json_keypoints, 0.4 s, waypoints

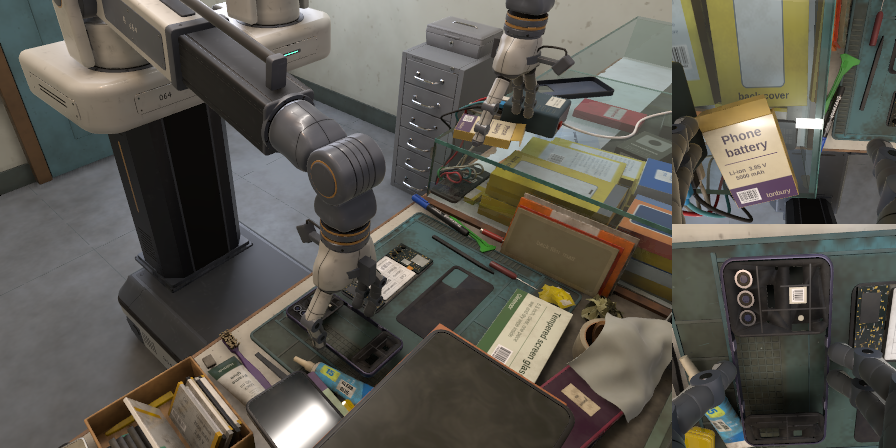R 638 -224 32, 1 0 -100, 0 100 0, 71, tips 0 -47 145, 12 42 146, -12 42 146. L 620 187 179, 0 0 -100, 0 -100 0, 126, tips 0 75 145, 12 -74 147, -12 -74 147. Camera 952 -579 572, -54 58 -62, 73 69 1
{"right": {"points": [637.3, -223.7, 152.3, 638.3, -269.4, 32.3, 638.5, -177.9, 32.4], "thumb": [0.0, -46.5, 145.3], "index": [11.5, 42.2, 146.5], "middle": [-11.5, 41.9, 146.2]}, "left": {"points": [620.4, 186.8, 299.2, 620.1, 113.8, 179.2, 620.2, 259.9, 179.3], "thumb": [0.0, 75.2, 145.4], "index": [11.5, -74.1, 146.5], "middle": [-11.5, -74.1, 146.5]}}

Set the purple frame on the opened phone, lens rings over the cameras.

{"right": {"points": [634.6, -199.9, 172.4, 628.6, -237.6, 52.4, 642.6, -162.4, 52.4], "thumb": [0.0, -37.1, 145.1], "index": [11.5, 34.6, 146.1], "middle": [-11.5, 32.6, 145.3]}, "left": {"points": [620.2, 187.0, 299.0, 620.1, 113.9, 179.0, 620.1, 260.0, 179.0]}}
